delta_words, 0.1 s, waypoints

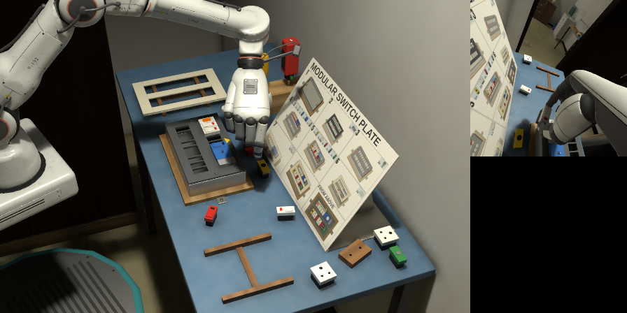R 52 1009 1155, 2 100 -4, -8 -4 -100, 21, tips 21 36 176, 21 96 178, 10 62 95, -14 58 84, -30 58 76. Base. Camera 1155, 0 67 74, 100 1 0

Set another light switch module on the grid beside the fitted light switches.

R left 15 up 7 away 23 cw 11 tipleft 1 close 14t502525493i503477493m500500497r500501497l501500499
